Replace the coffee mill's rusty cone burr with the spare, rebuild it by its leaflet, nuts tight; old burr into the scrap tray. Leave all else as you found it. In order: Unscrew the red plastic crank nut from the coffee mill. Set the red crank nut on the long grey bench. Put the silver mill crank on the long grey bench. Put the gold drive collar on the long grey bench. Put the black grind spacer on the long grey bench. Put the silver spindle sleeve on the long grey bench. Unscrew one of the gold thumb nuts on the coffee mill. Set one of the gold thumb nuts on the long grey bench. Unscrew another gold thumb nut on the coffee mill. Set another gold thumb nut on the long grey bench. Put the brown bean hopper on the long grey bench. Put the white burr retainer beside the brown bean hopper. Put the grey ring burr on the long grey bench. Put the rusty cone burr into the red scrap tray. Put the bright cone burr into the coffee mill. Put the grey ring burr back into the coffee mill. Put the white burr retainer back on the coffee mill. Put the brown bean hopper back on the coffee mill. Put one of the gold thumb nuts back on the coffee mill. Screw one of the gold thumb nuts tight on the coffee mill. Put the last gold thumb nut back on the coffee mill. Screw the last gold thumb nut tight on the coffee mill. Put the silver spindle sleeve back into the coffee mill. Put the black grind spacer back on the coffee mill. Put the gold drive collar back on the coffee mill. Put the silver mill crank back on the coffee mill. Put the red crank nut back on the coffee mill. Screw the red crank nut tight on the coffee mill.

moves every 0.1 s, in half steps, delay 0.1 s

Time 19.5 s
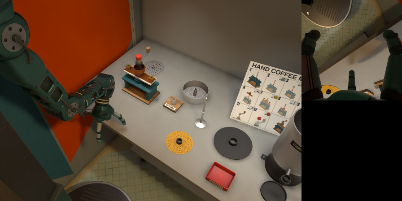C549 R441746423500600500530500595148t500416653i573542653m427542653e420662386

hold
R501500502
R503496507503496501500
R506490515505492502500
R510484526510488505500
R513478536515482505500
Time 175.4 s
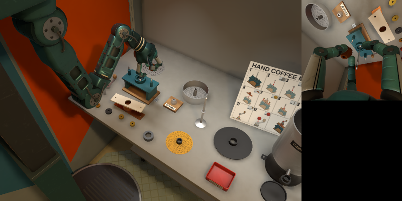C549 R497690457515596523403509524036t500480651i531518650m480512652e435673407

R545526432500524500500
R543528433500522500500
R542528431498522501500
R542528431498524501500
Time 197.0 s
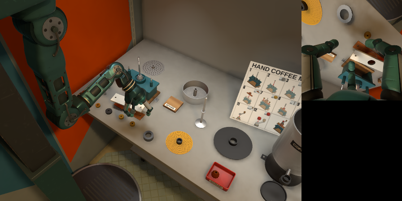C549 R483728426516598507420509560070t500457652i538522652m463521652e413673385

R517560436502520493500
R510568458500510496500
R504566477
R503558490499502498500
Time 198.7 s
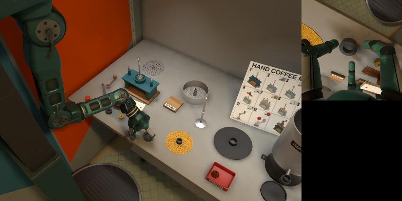C549 R487748414521598506429511570064t500457652i530517654m462522653e411673386

Ri495497499
Ri495497499
Ri496497500
R500502500i496498500
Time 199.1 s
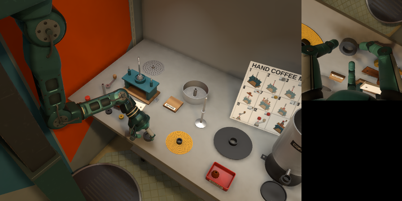C549 R487748414521598506429511570060t500457652i524514653m462522653e411673386

R504510499i496498500
R506520498
R504522500
R502520499
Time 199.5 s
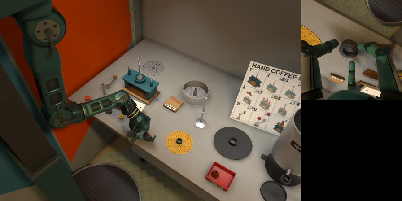C549 R487751413521598506429511570057t500457652i520512653m462522653e412673387

R500512500
R500504500
Ri502501500
Ri504502501
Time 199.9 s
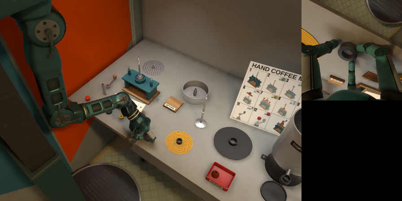C549 R487753413521598506429511570056t500457652i519511652m462522653e413673388

Rt500503500i498499501m503498500
Rt500505500i497498501m505497500
Rt500505500
Rt500505500i501501500m505497500
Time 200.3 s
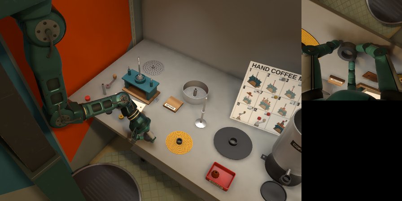C549 R487753413521598506429511570048t500461652i517510652m466520653e413673388

Rt500505500m505497500
Rt500505500m505497500
Rt500501499i499500500m501499499
Rt500504499i495497498m505497498
Rt500507498i491495496m510495497
Rt500510497i490494495m512493496
R500494500
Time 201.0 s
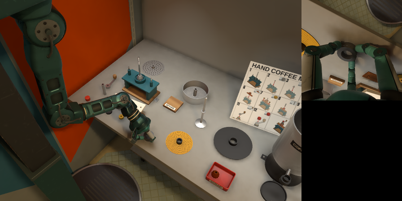C549 R488753413521598506429511570042t500464652i515509651m470517652e413673388

R501462502499494498500
R500428506501488497500
R496410518501484497500
R495404532501482497500
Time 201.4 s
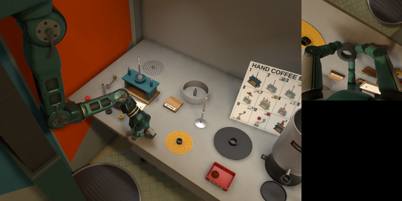C549 R488743414522597508425511566042t500465652i515509651m470517652e409672385

R493408550502482499500
R492418565502482499500
R493426571501482497500
R492428576503482497500
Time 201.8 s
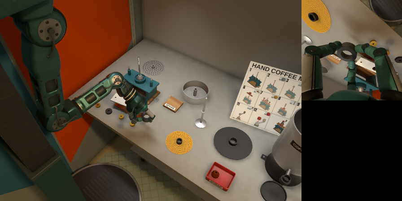C549 R486723426522597511417512555042t500465652i515509651m470517652e412673383

R492428576504482499500
R492428576502482499500
R491428578502482499500
R491430578502482499500
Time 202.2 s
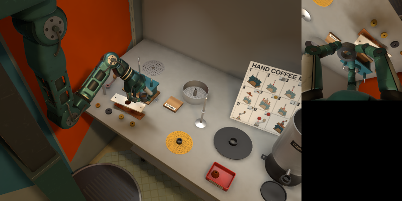C549 R483708443522596515411513543042t500465652i515509651m470517652e421674391

R491432578502482499500
R492434580501484497500
R490442587503482497500
R489452592504482499500
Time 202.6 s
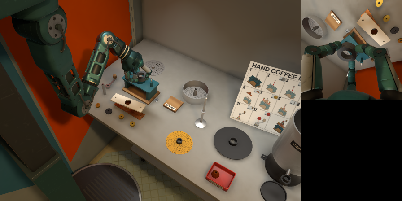C549 R481693460521596519406515531042t500465652i515509651m470517652e429674406

R489464596502482499500
R489480596502482499500
R491512578502486499500
R493542554502490499500
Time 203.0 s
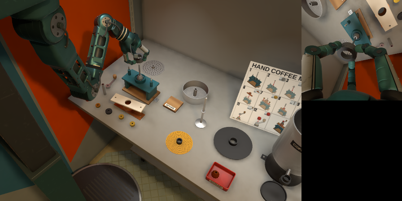C549 R478687481519595523403515519042t500465652i515509651m470517652e432671420

R495566526
R498580505
R501586497
R501584497502500499500
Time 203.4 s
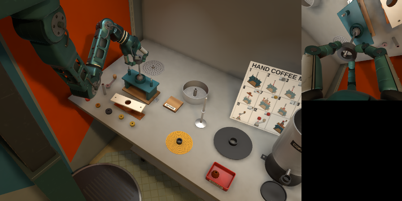C549 R478702487519595523402515516042t500465652i515509651m470517652e431672416

R501574497i492495496
R499558498
R499532498
hold
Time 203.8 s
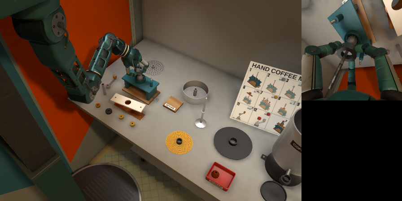C549 R478717486519595524402515516042t500465652i515509651m470517652e430673413

hold
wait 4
R502498499
hold
hold
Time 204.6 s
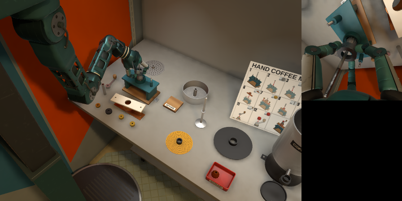C549 R478717486519595524402515516042t500465652i515509651m470517652e430673413

hold
R501516504
R502530506
R501528504
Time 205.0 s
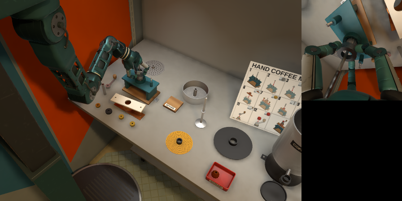C549 R478721487519595524402515516042t500465652i515509651m470517652e430673413

R501522502
R498522501i493495497
R498526501
R503516503i493494496m511493496
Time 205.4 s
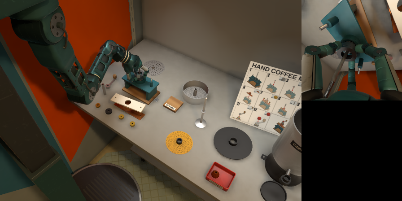C549 R478725487520595525403516516042t500465652i515509652m470517652e430673413

hold
hold
R503502501t500507498i495496497m508494497
Rt500502499i498499499m503498499
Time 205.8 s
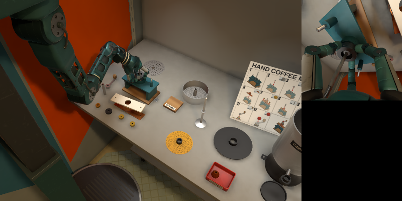C549 R478725487520595525403516516042t500465652i515509651m470517652e430673412

Rt500499500i501500500m499500500
Rt500499500i501501500m499501500
Rt500499500i502501500m499501500
Rt500498500i503502500m498501500
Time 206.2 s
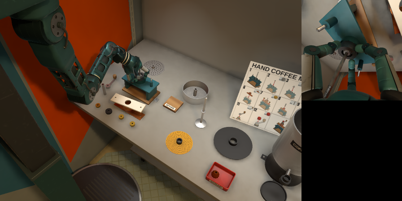C549 R478725487520595525403517516045t500463652i516509651m469518652e430673412

Rt500494500i508504501m495503500
Rt500489500i520512501m491505500
Rt500489500i530517500m491505500
Rt500494500i522512500m494503500
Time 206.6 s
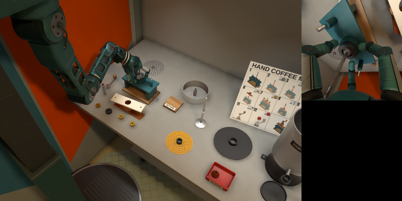C549 R478725487520595525403517516071t500453652i534520652m461523652e430673412

Rt500499500i508505500m498501500
Rt500502500i499500501
R500498500
R489476487
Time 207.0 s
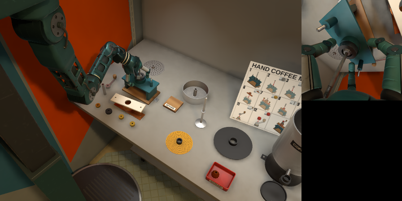C549 R478725487520595525403516516079t500452652i542524652m459524652e430673412

R477456468
R464462439
R458480417497502503500
R475496422493512509500
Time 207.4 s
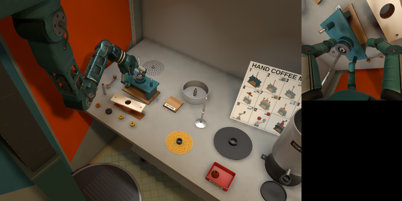C549 R471718475519595524403515516078t500453652i541524653m459524652e426674401

R499506434487522516500
R517512442482528520500
R527516447482528520500
R529520451482528520500
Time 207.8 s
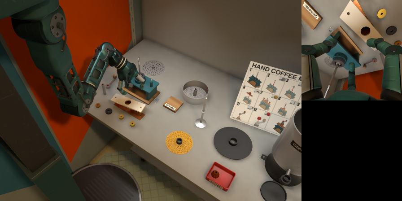C549 R473720461510599510406506533078t500453652i541524653m459524652e426674401

R524526455483526517500
R519544459487520511500
R516560468492512507500
R510562481
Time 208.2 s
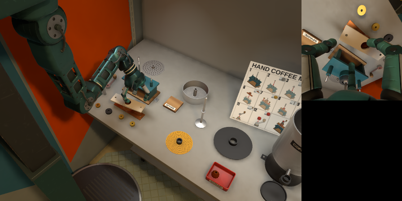C549 R478730452500600500412500547078t500453652i541524653m459524652e429674403

R504554492
R499532498
R500510500
R500500500
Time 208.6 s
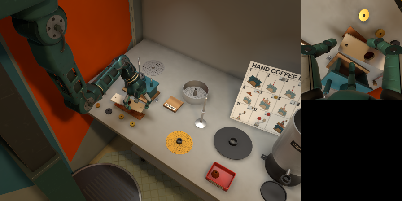C549 R478737451500600500412500547078t500453652i541524653m459524652e429674403

hold
R500502500
R498512501
R496520501
R496522501
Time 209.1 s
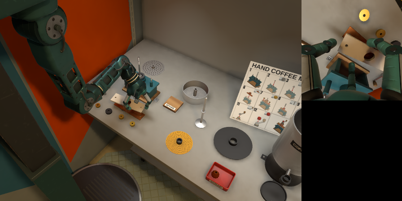C549 R478739451500600500412500547078t500453652i541524653m459524652e429674403

R498518501
R500510500
hold
hold
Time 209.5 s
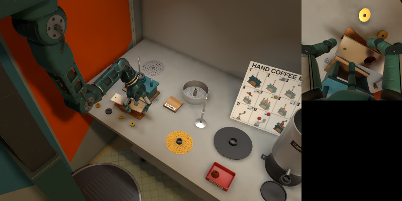C549 R478742451500600500412500547078t500453652i541524653m459524652e429674403

Rt500503500i498499500m502499500
Rt500505500i496497500m504498500
Rt500505500m504498500
Rt500505500i496497500m504497500
Rt500505500i495497500m504497500
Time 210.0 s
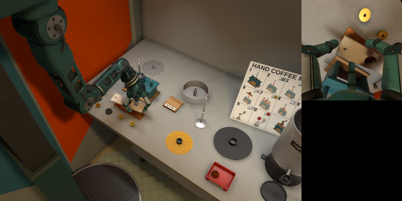C549 R478742451500600500412500547069t500458652i537521653m463522653e429674403

Rt500505500m504497500
Rt500505500i495497500m504497500
Rt500499500i499500500m504497500
Rt500506499i492495498m508495498
Rt500513496i483490494m516491494
R500494500500498500500t500519494i476486491m522487491
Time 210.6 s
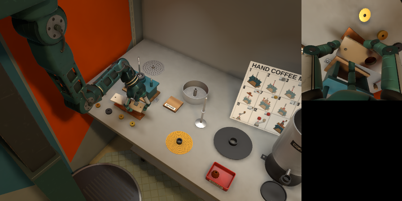C549 R478742451500600500412500547060t500462652i533519653m467519653e429674403

R501464504500490500500
R503430507500482500500t500516495
R506408517500476500500
R509402524500472500500
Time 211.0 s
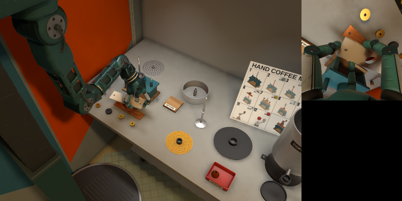C549 R478732452501600500408501538057t500464652i532519652m468519652e428674402

R515402535501472502500
R517406540501472502500
R519406544500472500500
R519408546498472501500
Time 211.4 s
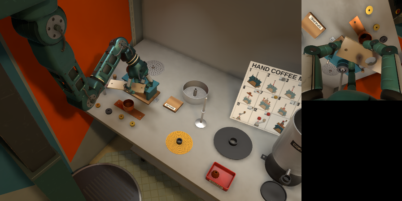C549 R481710460500600500402500518057t500464652i532519652m468519652e433673410

R522414552498472501500
R524424557500472500500
R529442566500478500500
R533464571500486500500
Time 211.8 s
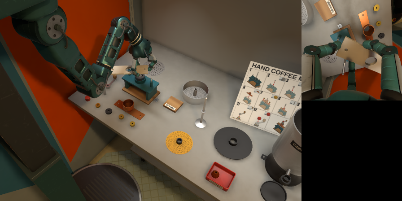C549 R486692472501600500400501497057t500464652i532519652m468519652e441668425

R535480577501490502500
R534494575501494502500
R527514554502502499500
R517532528501514497500
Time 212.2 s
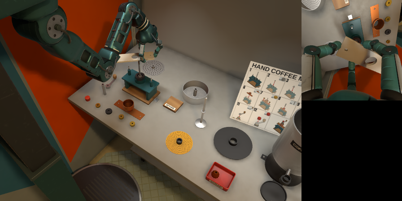C549 R493689488500600499400500490057t500464652i532519652m468519652e447661436

R505542502502526499500
R500546487502534499500
R497548480502538499500
R497546482500536500500
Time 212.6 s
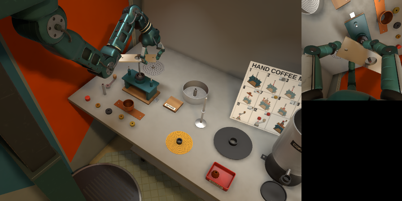C549 R494699488500600500401500511057t500464652i532519652m468519652e446662435

R496544482500536500500
R494542483500536500500
R492540484500538500500
R492536484500538500500m522489492
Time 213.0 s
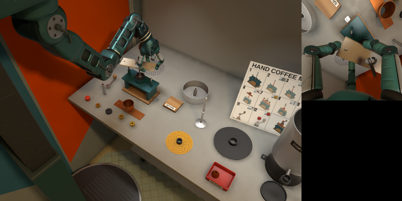C549 R493709485500600500408500538057t500464652i532519652m468519652e446662434

R491534482500536500500i477488491m522489492
R492532484498532501500m522489492
R496520491498520501500i477488491m522489492
R499506498i477488491m522489492
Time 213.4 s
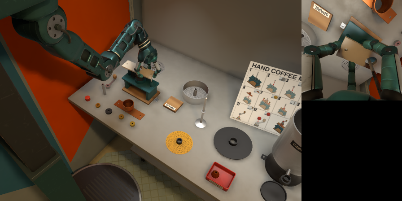C549 R492716481500600499420501560057t500464652i532519652m468519652e446662435

Ri477488491m522489492
Ri477488491m522489492
Ri477488491m522489492
R502502499503500501500i477488491m522489492
R506506498505500502500i477488491m522489492
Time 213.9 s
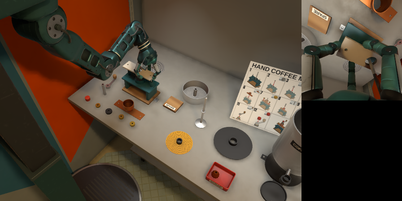C549 R492717481500600500421500561057t500464652i532519652m468519652e446662434

R503506497i477488491m523489492
R501506497i477488491m523489492
R500508500i477488491m523489492
R500508500i477488491m523489492
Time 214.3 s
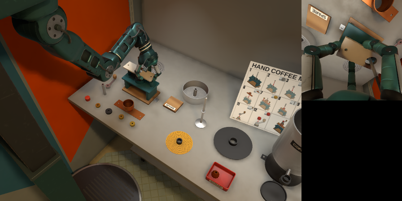C549 R492718481499600501421499561057t500464652i532519652m468519652e446663434

R500508500i477488491m523489492
R500508500i477488491m523489492
Ri477488491m523489492
Ri477488491m523489492
